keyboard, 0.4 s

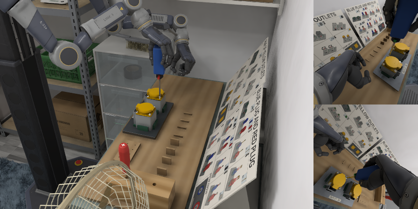R 7 489 1023, -4 98 -20, 95 -2 -32, 38, tips 15 19 125, 21 71 125, 4 74 126, -12 74 121, -27 67 109. L 78 600 1130, -39 87 -31, -62 0 79, 6, tips 18 -32 107, 18 -62 108, 6 -44 74, -10 -40 66, -22 -39 59. Base. Camera 743, -1 55 83, 100 1 0

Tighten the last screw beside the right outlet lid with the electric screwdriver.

R> f8 x15 L> x1
